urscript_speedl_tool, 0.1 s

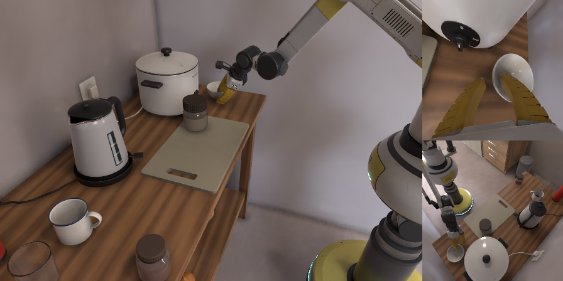R 42 609 1197, -37 82 43, 5 -45 89, 36. Camera 644, 0 57 82, 100 -1 0

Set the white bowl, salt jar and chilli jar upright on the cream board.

speedl(in_tool([0.000, 0.000, 0.000, 0.00, 0.00, 0.00]), a=5)
rq_move(254)
